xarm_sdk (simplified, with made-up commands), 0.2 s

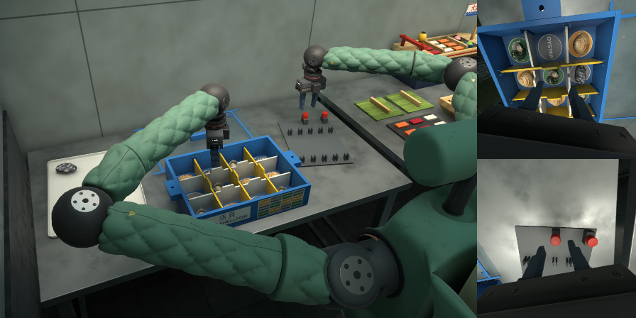R 881 -185 92, 0 0 -100, 0 -100 0, 44. L 621 322 152, 0 0 -100, 95 -32 0, 49. Base. Camera -316 689 929, 71 -34 -61, -41 -91 4
right.set_servo_cartesian([881.4, -185.2, 91.6, 180.0, -0.1, 0.1])
right.set_gripper_position(338)
left.set_servo_cartesian([621.2, 321.6, 152.2, -180.0, 0.3, 71.2])
left.set_gripper_position(380)
base.move(0.0, 0.0, 0.0)

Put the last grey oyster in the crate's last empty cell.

right.set_servo_cartesian([882.1, -183.8, 91.3, 179.9, -0.1, 0.1])
left.set_servo_cartesian([653.6, 370.3, 150.9, -180.0, 0.1, 70.4])
